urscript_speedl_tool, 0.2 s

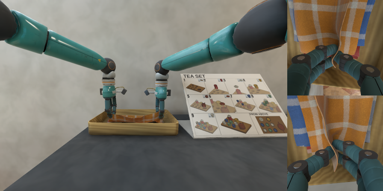R 85 150 479, -1 100 8, 0 -8 100, 0, tips 0 -8 147, 12 3 148, -12 2 147. L -164 143 468, 0 100 8, 1 8 -100, 0, tips 0 4 146, 12 -4 147, -12 -6 147. Base. Head 0 6. Camera 1003, 0 10 99, 100 0 0

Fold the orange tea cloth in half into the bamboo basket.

speedl(in_tool([0.000, -0.017, 0.014, 0.03, 0.00, 0.00]), a=5) # right
rq_move(255) # right
set_thumb([0.000, 0.000, 0.000]) # right
set_index([0.000, 0.000, 0.000]) # right
set_middle([0.000, 0.000, 0.000]) # right
speedl(in_tool([0.002, 0.017, 0.017, -0.06, 0.00, 0.00]), a=5) # left
rq_move(255) # left
set_thumb([0.000, 0.000, 0.000]) # left
set_index([0.000, 0.000, 0.000]) # left
set_middle([0.000, 0.000, 0.000]) # left
set_base([0.000, 0.000, 0.00])
set_head([0.00, 0.00])
